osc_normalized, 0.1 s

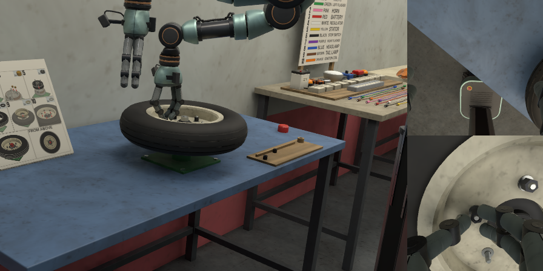R 575 -256 145, 0 0 -100, -77 -64 0, 7, tips 0 -13 145, 12 11 145, -12 12 146. L 638 90 314, 0 0 -100, 0 -100 0, 126, tips 0 75 145, 12 -74 147, -12 -74 147. Base. Camera 506 1303 528, -3 -96 -27, -100 1 9

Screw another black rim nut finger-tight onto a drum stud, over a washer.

[0.001, 0.005, 0.002, 0.000, 0.000, 0.334, 0.87, 0.000, -0.009, -0.005, 0.000, 0.006, 0.000, 0.000, 0.000, 0.000, 0.000, 0.000, 0.000, 0.000, 0.000, 0.000, -1.00, 0.000, 0.000, 0.000, 0.000, 0.000, 0.000, 0.000, 0.000, 0.000, 0.000, 0.000, 0.000]
